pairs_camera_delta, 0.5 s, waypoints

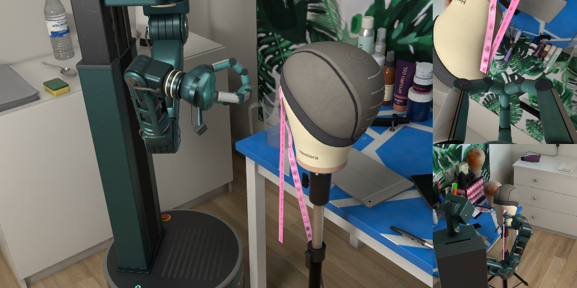R 76 -128 1140, 95 -4 31, -28 -53 80, 2, tips 0 -10 135, 7 4 136, -9 5 136. Camera 833, -6 -86 -51

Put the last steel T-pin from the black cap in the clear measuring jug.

position x=+34 y=-18 z=+128 rotation rx=-20.7 ry=-20.8 rz=-9.0 grip=-2 thumb thumb_x=+0 thumb_y=+2 thumb_z=-1 index index_x=-4 index_y=-2 index_z=-3 middle middle_x=+4 middle_y=-2 middle_z=-3
